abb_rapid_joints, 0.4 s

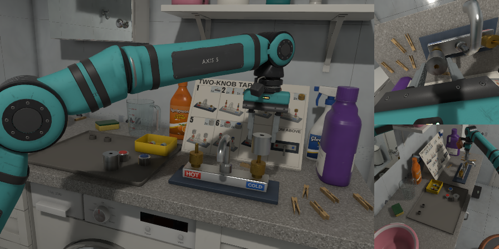R joints 40 22 59 0 98 -45, 679 -519 161, 0 0 -100, -9 100 0, 49. Camera -70 -622 381, 89 38 -26, 40 -91 4
MoveAbsJ [40.0,22.3,59.0,0.1,98.5,-45.0], vmax, fine, tool0;
g_MoveTo 48.7;

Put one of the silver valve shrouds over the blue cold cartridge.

MoveAbsJ [40.0,21.3,65.7,0.1,92.8,-44.9], vmax, fine, tool0;
g_MoveTo 40.2;
